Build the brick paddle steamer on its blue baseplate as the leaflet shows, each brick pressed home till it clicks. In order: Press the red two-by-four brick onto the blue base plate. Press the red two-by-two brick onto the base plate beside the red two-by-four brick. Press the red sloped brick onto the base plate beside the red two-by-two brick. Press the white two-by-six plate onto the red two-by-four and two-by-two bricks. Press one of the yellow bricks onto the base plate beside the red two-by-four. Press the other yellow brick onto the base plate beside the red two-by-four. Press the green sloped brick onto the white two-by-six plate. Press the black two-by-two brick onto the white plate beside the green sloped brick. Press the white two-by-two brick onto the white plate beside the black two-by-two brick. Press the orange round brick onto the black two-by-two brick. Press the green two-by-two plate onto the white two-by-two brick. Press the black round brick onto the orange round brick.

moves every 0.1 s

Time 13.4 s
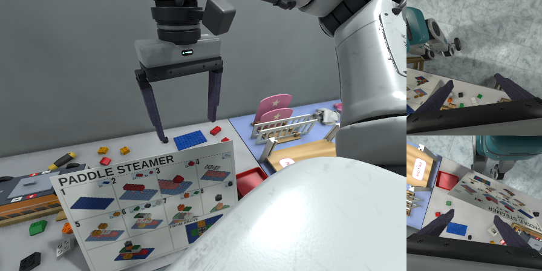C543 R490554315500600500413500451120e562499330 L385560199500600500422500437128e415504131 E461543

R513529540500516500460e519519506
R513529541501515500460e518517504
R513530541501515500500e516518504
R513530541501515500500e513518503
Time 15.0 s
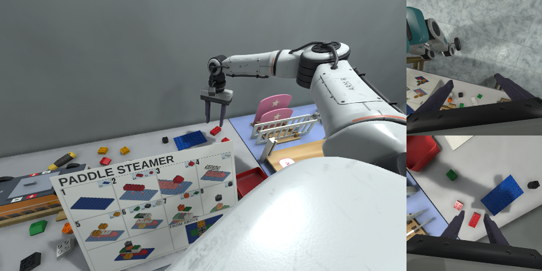C543 R513608387500600499410501543058e567527338 L385560199500600500422500437128e415504130 E461543

R509532533501515500500e480513505
R506530527501515501500
R503524517501513501500
R501517508501511500500
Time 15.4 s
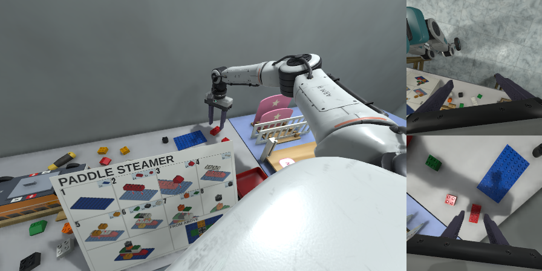C543 R517622399500600499423500564058e559534340 L385560199500600500422500437128e415504130 E461543

R500508503501506500500
hold
hold
hold
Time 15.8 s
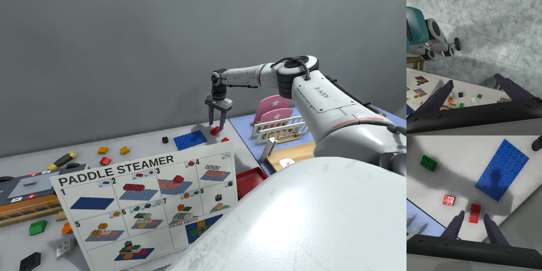C543 R517624399500600500425500566058e558535341 L385560199500600500422500437128e415504130 E461543

R500509502500501500500
R500517503500502499500
R500518502
R499514500
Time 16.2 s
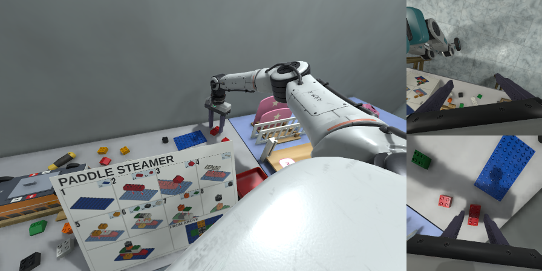C543 R517629400501600500426501568058e556538341 L385560198500600500422500437128e415504130 E461543

R500508500
hold
hold
R500500499500500500460
R500500500500500500460
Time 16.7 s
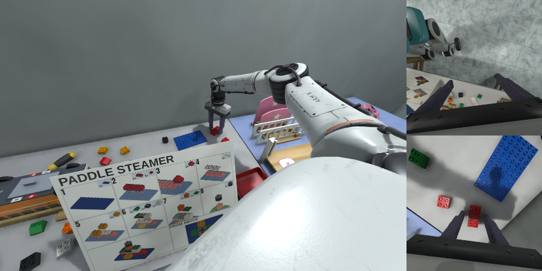C543 R517631400501600500426501568058e555539341 L385560199500600500422500437128e415504130 E461543

R500500500500500500460
hold
R500500500500500500463
hold
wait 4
